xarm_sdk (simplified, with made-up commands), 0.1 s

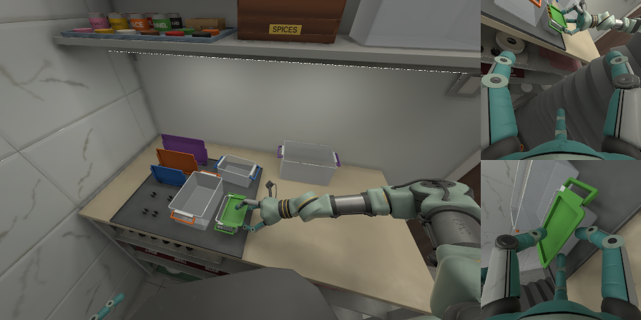R 451 -82 60, 35 79 -51, -23 -45 -86, 51, tips 0 -33 146, 29 17 146, -30 17 146. L 182 218 112, 52 -79 -32, -9 -43 90, 142, tips 0 82 147, 71 -41 147, -71 -41 147. Base. Camera 105 -14 639, 73 -12 -67, -17 -99 0
right.set_servo_cartesian([450.6, -82.0, 60.2, -120.4, 1.3, -24.8])
right.set_gripper_position(307)
right.move_thumb(0.0, -33.1, 146.5)
right.move_index(29.4, 16.7, 146.0)
right.move_middle(-29.5, 17.3, 145.9)
left.set_servo_cartesian([181.7, 218.0, 112.1, 109.9, -17.2, 27.2])
left.set_gripper_position(850)
left.move_thumb(0.0, 82.0, 146.6)
left.move_index(71.1, -41.1, 146.5)
left.move_middle(-71.1, -41.1, 146.5)
base.move(0.0, 0.0, 0.0)

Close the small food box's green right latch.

right.set_servo_cartesian([449.4, -86.3, 59.0, -120.3, 1.1, -24.8])
right.set_gripper_position(304)
right.move_thumb(0.0, -33.9, 146.5)
right.move_index(29.3, 16.8, 146.5)
right.move_middle(-28.3, 16.2, 146.7)
left.set_servo_cartesian([181.5, 218.0, 112.2, 109.8, -17.2, 27.3])
base.move(-0.1, -0.2, 0.0)
